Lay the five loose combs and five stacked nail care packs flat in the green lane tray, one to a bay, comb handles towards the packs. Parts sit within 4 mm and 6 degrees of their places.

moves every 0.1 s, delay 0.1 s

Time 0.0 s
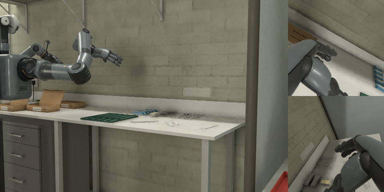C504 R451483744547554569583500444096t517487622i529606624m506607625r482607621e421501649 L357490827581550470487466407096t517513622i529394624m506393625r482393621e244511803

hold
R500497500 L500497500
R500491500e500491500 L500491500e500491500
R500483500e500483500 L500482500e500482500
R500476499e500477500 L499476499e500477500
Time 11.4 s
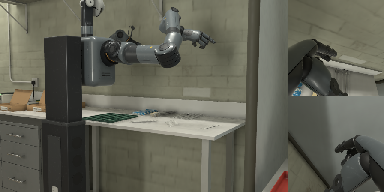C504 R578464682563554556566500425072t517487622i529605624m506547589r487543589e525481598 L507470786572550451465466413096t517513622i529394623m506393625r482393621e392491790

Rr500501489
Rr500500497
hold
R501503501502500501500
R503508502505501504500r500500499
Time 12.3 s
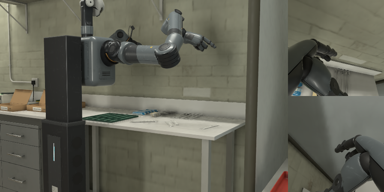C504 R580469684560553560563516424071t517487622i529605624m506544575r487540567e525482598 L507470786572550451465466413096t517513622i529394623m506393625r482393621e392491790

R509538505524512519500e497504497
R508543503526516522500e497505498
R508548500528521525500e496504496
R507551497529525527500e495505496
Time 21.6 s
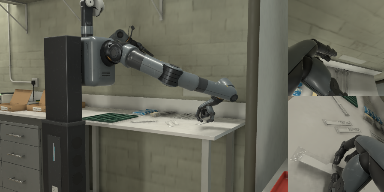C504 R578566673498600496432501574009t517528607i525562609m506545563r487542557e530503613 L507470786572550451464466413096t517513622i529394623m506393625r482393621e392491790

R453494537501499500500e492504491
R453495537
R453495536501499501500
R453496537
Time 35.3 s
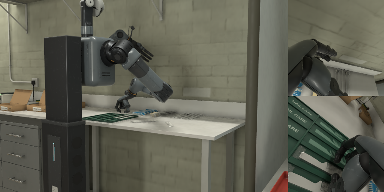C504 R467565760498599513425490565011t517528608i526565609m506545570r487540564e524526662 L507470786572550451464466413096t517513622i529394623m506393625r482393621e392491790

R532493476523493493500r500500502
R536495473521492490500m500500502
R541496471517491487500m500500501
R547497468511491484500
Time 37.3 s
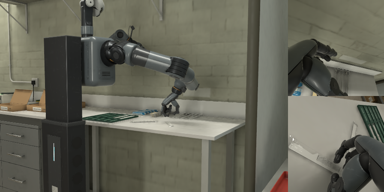C504 R539563711521597514402520509011t518528608i526565609m506544575r487540567e539495624 L507470786572550451465466413096t517513622i529394623m506393625r482393621e392491790

R498506496497500503500
R497508494495500505500
R496509493494500507500
R496512492493501508500
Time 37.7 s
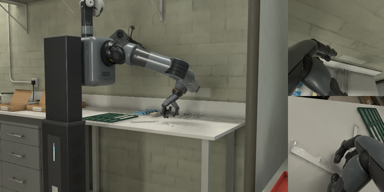C504 R538566709516598509401515508011t518528608i526565609m506544575r487540567e539497625 L507470786572550451465466413096t517513622i529394623m506393625r482393621e392491790

R496513492492501509500
R496513492493500508500
R497512494494500507500
R498512496496500504500
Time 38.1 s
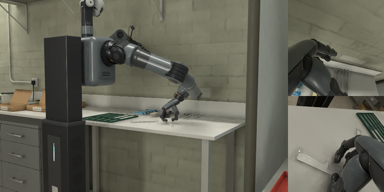C504 R536572706503600499400504507011t518528608i526565609m506544575r487540567e538501629 L507470786572550451465466413096t517513622i529394623m506393625r482393621e392491790

R499510498498500502500
R499506499
hold
hold
hold
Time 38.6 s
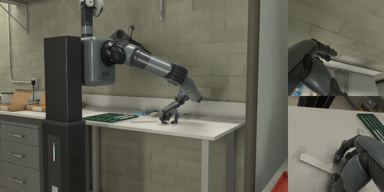C504 R535575705500600496400500508010t518528607i526565609m506544575r487540567e538503631 L507470786572550451465466413096t517513622i529394623m506393625r482393621e392491790

Rt500504500i500495500
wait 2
Rt500501499i500499499
Rt500504498i500496498m500500498r500500498
Rt501507497i500494496m500500497r500500497
Ri500493497
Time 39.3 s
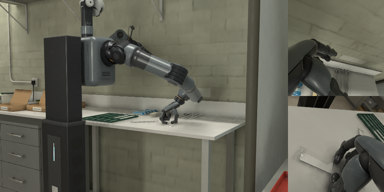C504 R535575705500600496400500508009t517528607i525563609m506544574r487540566e538503631 L507470786572550451465466413096t517513622i529394623m506393625r482393621e392491790

Rt501508498m500500497r500500497
Rm500500497r500500497
Rm500500497
R500499500t501508497m500500497r500500497
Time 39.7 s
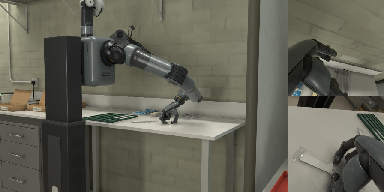C504 R535575705500600496400500508008t517529607i525563609m506544570r487540562e538503631 L507470786572550451465466413096t517513622i529394623m506393625r482393621e392491790

R500495500
R497489503500501500500i499492496m500500497r500500497
R491484508500502500500
R480484515500504500500m500500497r500501498
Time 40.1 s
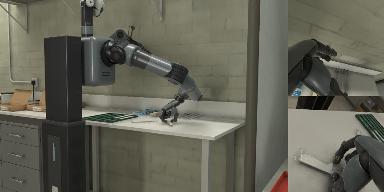C504 R534572706500600495400500509008t517529608i525563609m506544567r487540559e538502630 L507470786572550451465466413096t517513622i529394623m506393625r482393621e392491790

R470486524500506500500
R462489531500508500500
R457492535500510500500m500501498r500501499
R453493537500511500500
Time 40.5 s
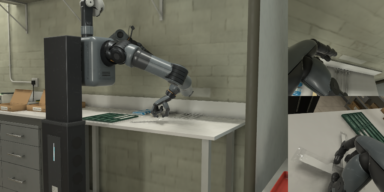C504 R518566719500600495402501520008t517529608i525563609m506544564r487541557e538505636 L507470786572550451465466413096t517513622i529394623m506393625r482393621e392491790

R452495537501512500500
R453496537501512500500
R453498537501513500500e493517527
R453498537501513500500
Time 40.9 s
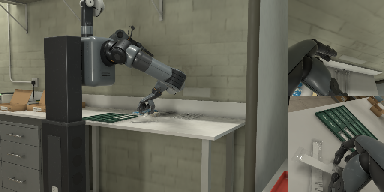C504 R500564732500600495406501535009t517529608i525563609m506545563r487542557e538509644 L507470786572550451465466413096t517513622i529394623m506393625r482393621e392491790

R452499537501513501500
R453500537501513500500
R453502537501512500500
R453503537501511500500
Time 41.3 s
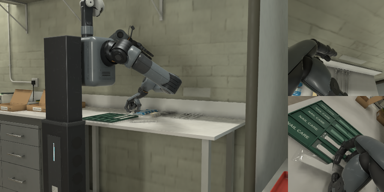C504 R477564750498600495416501554009t517529608i525563609m506545563r487542557e532516662 L507470786572550451465466413096t517513622i529394623m506393625r482393621e392491790

R454504536501511500500
R458504533501510500500
R464505528501507500500
R472506522501505500500
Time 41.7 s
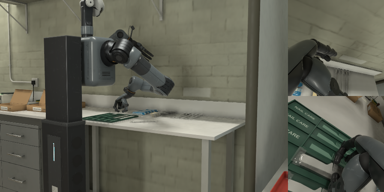C504 R461565763498600496424501565009t517529608i525563609m506545563r487542557e526518675 L507470786572550451465466413096t517513622i529394623m506393625r482393621e392491790

R480507516501504500500
R488505509
R495502504
hold
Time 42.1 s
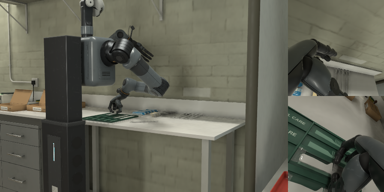C504 R453568769497600496427501568009t517529608i525563609m506545563r487542557e520520683 L507470786572550451465466413096t517513622i529394623m506393625r482393621e392491790

hold
hold
R500504500
R500508500
R499510499
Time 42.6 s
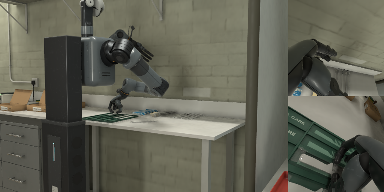C504 R453568770497600497427500568009t517529608i525563609m506545563r487542557e520520683 L507470786572550451465466413096t517513622i529394623m506393625r482393621e392491790

R500508499
R500505500
hold
hold
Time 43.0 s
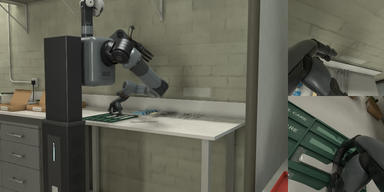C504 R453572769497600496427500568009t517529608i525563609m506545563r487542557e519521683 L507470786572550451465466413096t517513622i529394623m506393625r482393621e392491790

Rt501506498i499494497r500501500
Rt501502499i500498499r500501500
R500499500t500499500i500501500r500499500
R500495500t500498500i500502500r500499500
R500490499501501500500
R503488497505501500500t500499500i500502500m500499503r500499503
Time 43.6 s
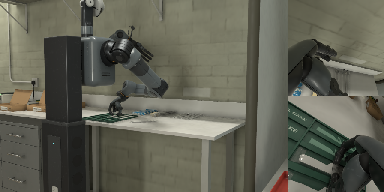C504 R453571769497600496427500568010t517528608i525563609m506545563r487542557e519521683 L507470786572550451465466413096t517513622i529394623m506393625r482393621e392491790

R506488495510502501500m500498507r500499505
R512489490516504502500m500499509r500499507
R517490486521505503500r500499506
R522491482524507503500m500501505r500500505
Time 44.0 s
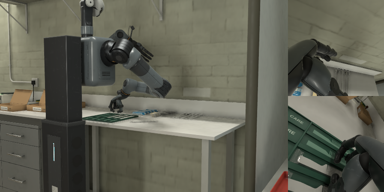C504 R456566768496599511429490570011t517527608i526565609m506543569r487541561e523521674 L507470786572550451464466413096t517513622i529394623m506393625r482393621e392491790

R525493479525508503500r500500503
R529494475524510503500m500500502
R534495471522512503500
R541497466516516503500m500500501e488497426
